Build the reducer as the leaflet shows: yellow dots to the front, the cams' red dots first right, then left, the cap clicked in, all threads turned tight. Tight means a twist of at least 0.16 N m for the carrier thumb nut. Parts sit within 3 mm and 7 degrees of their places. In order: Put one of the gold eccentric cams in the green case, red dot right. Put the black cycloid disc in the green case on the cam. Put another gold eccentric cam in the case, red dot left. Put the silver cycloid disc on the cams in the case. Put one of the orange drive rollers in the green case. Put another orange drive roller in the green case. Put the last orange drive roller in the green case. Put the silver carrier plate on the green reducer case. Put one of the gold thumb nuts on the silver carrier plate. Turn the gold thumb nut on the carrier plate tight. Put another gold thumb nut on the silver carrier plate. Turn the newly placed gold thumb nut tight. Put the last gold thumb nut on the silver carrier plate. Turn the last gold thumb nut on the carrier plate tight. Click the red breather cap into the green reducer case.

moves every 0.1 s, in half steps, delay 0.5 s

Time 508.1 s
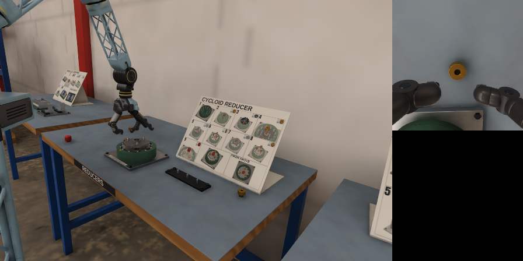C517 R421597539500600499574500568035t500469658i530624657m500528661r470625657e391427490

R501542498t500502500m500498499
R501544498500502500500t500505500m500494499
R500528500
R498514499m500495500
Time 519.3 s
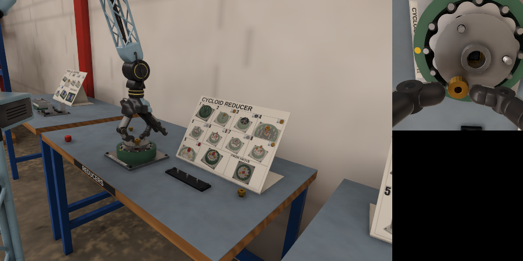C517 R445586488500600499560500580026t500474658i530625657m500523660r470624657e409412459

R501500498502384501500
R499500502500384500500
R500500500500388500500
R500500500500390500500
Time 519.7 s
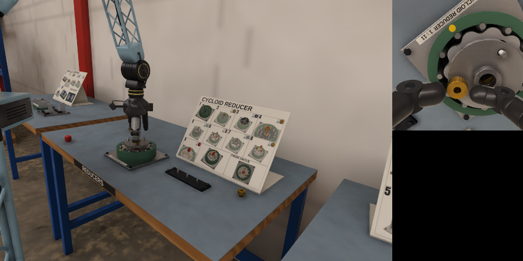C517 R445586488500600499475501597026t500474658i530625657m500523660r470624657e417412451

R500500500501392503500t500501500m500499500
R500500500501396503500t500505500m500495500
R501500498500400500500e540522453
R500500500500422500500m500495500
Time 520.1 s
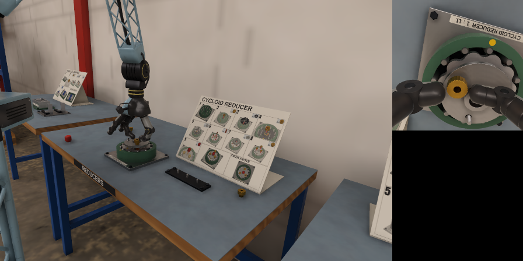C517 R446586488501600500409501542026t500474658i530625657m500523660r470624657e425414441

R500500500502460501500t500504500m500495500
Rt500501499m500496498
Rt500507495i500495505m500485492r500496503
Rt500513491i500493506m500476485r500493506
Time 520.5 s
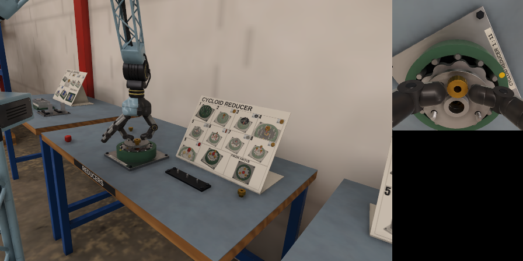C517 R446586488500600500407500464022t500476658i530625657m500521660r470624657e434417432

R499500502t500516490i500493506m500473482r500493506
Rt500518490i500492506m500472482r500492506
Ri500492506m500471482r500492506
Ri500492506r500492506
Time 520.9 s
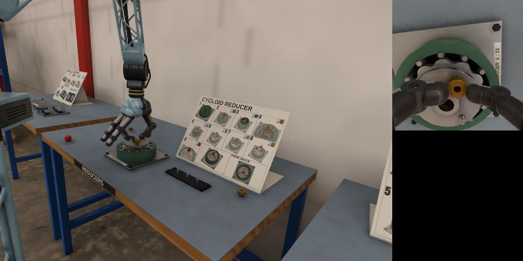C517 R446586488500600500421500439018t500478659i530625657m500519661r470624657e438420426

Ri500492505r500492505
Ri500492505r500492505
Ri500492505r500493504
R501502503500506500500i500492505r500492504
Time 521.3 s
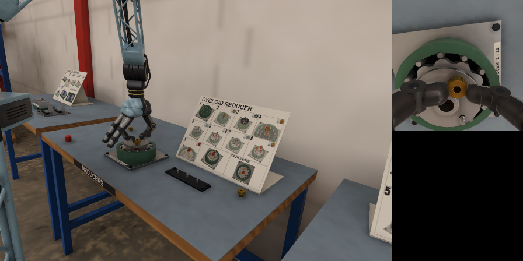C517 R446586488500600500420500440018t500478658i530616664m500519660r470616664e438420426

R499502502500538500500
R499502502498576499500m500471481r500494503
R499502502498598499500r500494503
R499502502500606500500
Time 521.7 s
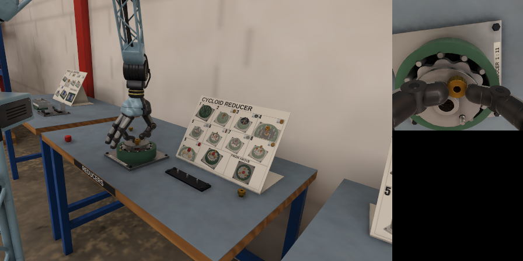C517 R446586488500600500420500440017t500478658i530606671m500519661r470606671e438420426

R499502502500610500500
R501502503498612499500
R499502502498614499500
R499502502500618500500
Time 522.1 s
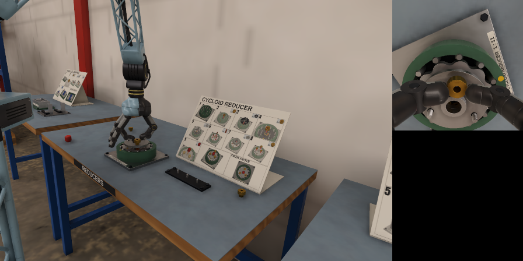C517 R445586488500600500404500473017t500478658i530600675m500519661r470599674e435418430

R500502500500620500500
R500502500498620499500
R500502500498620499500
R500502500500620500500
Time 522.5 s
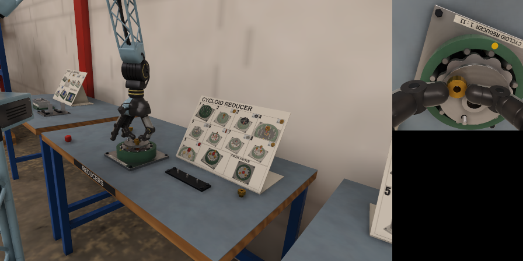C517 R445586488500600500415500552017t500478659i530600675m500519661r470595676e427414440

R500502500500618500500
R498502499498618499500
R498502499498620499500
R498502499498620499500
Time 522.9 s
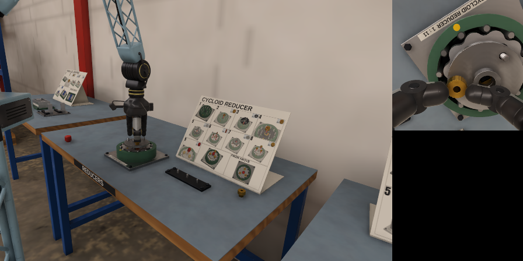C517 R446586489500600500487500599017t500478659i530600675m500519661r470595676e418412449

R498502499499618497500
R497502501499618497500
R497502501500618500500
R497502501500618500500
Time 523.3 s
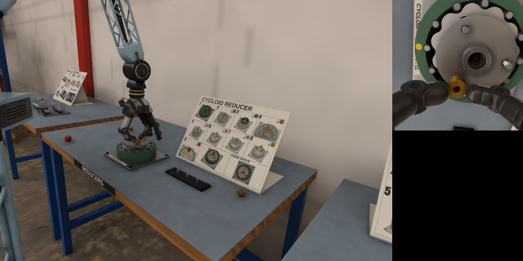C517 R446586489500600500570500572017t500478659i530600675m500519661r470595676e411412457

R497502501498618499500
R496502503498614499500
R496502503498608499500
R498502504498606499500e462516539
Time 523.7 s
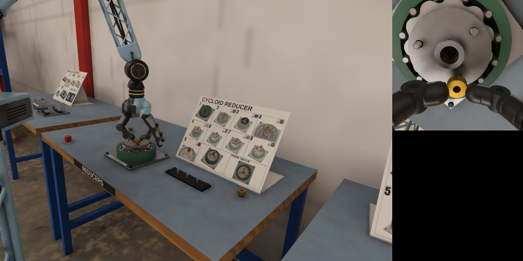C517 R446586488500600500600500490017t500478659i530600675m500519661r470595676e403413466

R498502504499604497500
R498502504501602498500
R498502504500600500500
R498502504500598500500
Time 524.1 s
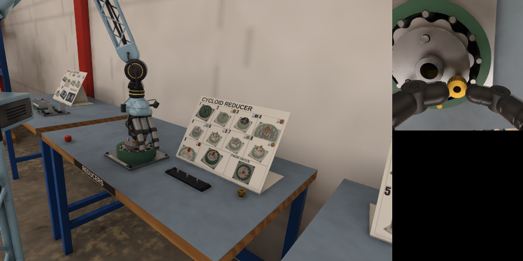C517 R446586488500600500557500418017t500478659i530600675m500519661r470595676e394415475

R500502504500596500500
R500502504500594500500t500515491m500474484
R500502504498592499500t500506497m500488495
R500502504498592499500t500499500m500499500
